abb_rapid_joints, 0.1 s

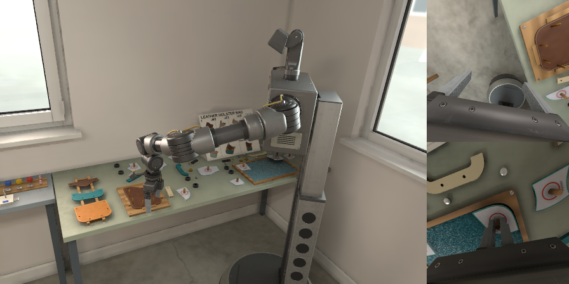R joints 22 90 -122 111 11 -20 -34, 28 -558 49, 0 0 -100, -87 -50 0, 12. L joints 75 27 -97 71 -73 -8 133, 577 258 132, 0 0 -100, 0 -100 0, 110. Torso joints 839. Base. Camera 157 1405 970, 13 -90 -41, -98 -17 5
T_ROB_R: MoveAbsJ [21.7,90.3,-121.6,111.0,10.6,-20.3,-33.9], vmax, fine, tool0;
T_ROB_R: g_MoveTo 11.6;
T_ROB_L: MoveAbsJ [75.2,26.8,-97.1,70.5,-72.6,-7.9,133.4], vmax, fine, tool0;
T_ROB_L: g_MoveTo 110.0;
Set_torso [838.7];
Set_base [0.0,0.0,0.0];

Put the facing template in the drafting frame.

T_ROB_R: MoveAbsJ [21.3,89.2,-121.8,110.0,11.3,-20.4,-33.3], vmax, fine, tool0;
T_ROB_R: g_MoveTo 0.0;
T_ROB_L: MoveAbsJ [75.1,26.9,-97.1,70.6,-72.6,-7.9,133.4], vmax, fine, tool0;
